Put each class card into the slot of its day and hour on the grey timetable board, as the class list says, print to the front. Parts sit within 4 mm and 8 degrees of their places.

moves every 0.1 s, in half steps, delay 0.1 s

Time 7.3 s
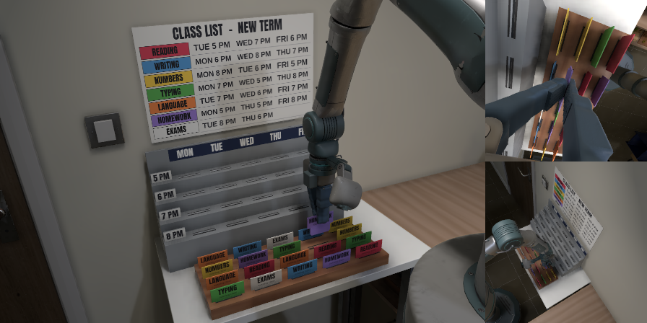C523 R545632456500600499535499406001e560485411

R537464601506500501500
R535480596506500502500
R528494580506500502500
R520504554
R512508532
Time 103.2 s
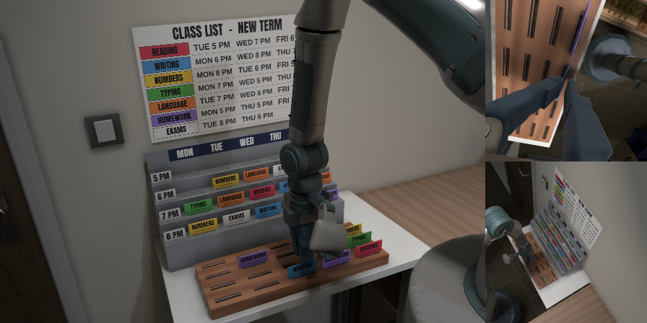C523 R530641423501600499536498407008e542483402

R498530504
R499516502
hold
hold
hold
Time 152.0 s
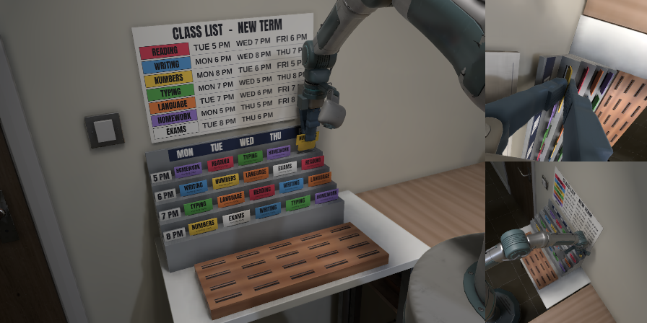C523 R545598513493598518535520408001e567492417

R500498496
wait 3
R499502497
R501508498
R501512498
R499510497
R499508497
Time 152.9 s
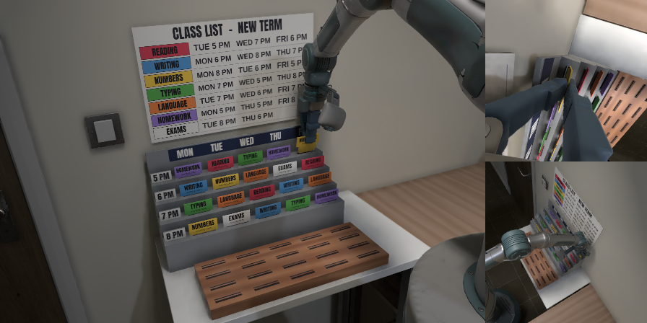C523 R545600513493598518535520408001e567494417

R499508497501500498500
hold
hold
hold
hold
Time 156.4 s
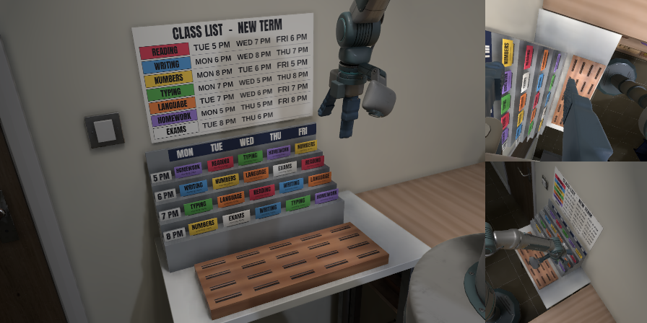C523 R561582471496599513535514407090e575458389

hold
hold
hold
hold
hold
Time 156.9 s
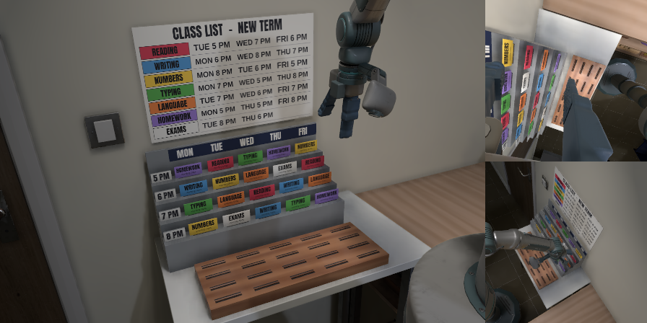C523 R561582471496599513535514407090e575458389

done
